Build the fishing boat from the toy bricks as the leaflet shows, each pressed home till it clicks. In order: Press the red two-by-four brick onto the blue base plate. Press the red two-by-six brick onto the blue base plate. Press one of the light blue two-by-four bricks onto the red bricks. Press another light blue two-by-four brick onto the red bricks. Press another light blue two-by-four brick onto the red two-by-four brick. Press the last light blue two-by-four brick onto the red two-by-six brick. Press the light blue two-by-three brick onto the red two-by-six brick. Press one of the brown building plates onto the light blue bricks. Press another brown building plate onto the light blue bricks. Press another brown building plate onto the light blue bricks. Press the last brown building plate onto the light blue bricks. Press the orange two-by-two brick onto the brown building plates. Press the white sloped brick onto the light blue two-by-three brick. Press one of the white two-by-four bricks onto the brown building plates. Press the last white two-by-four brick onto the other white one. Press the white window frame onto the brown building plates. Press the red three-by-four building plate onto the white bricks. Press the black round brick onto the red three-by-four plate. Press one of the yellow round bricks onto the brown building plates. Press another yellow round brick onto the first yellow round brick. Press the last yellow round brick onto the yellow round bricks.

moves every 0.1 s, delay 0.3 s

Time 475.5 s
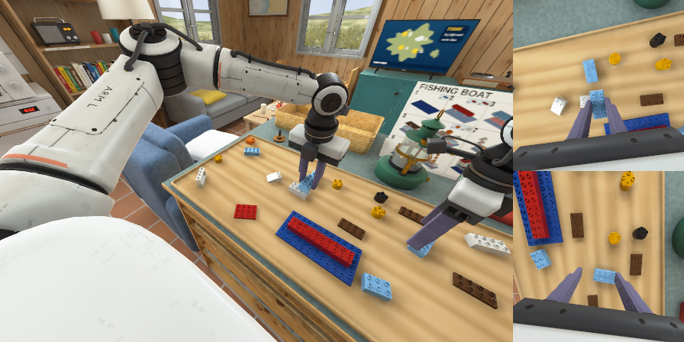C541 R600593304500600500580500560077e612515230 L542591342509599512576501435030e462511335

L506498449499499500500e522487488
L506500452499498500500
L505504461
L504507473
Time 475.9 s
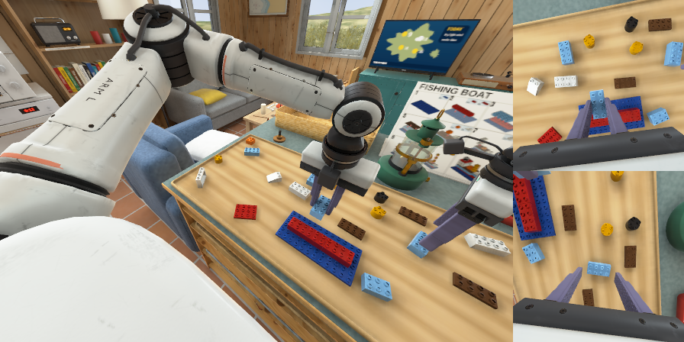C541 R605593303500600500581500558077e613516229 L545590318509599512578500437030e469506331

L502509486499500500500
L501509495
hold
R501500500
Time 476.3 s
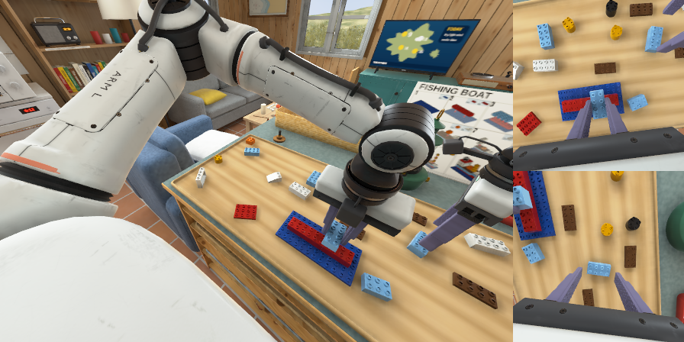C541 R605593303500600500581500558077e613516229 L547591301508599511579500439030e478503327

hold
R500500500
hold
hold
